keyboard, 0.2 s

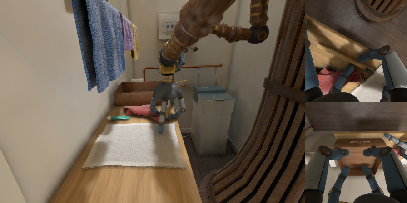R 103 153 955, -31 95 1, -68 -22 -70, 62, tips 0 -41 179, 41 0 179, 0 41 179, -41 0 179. L 59 342 657, -1 100 0, 96 1 -27, 25, tips 0 22 163, 146 0 157, 0 -22 163, -146 0 157. Base. Camera 1202, -1 36 93, 100 3 0

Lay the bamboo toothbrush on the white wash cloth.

L> x9 thumb 0 -5 0 middle 0 5 0
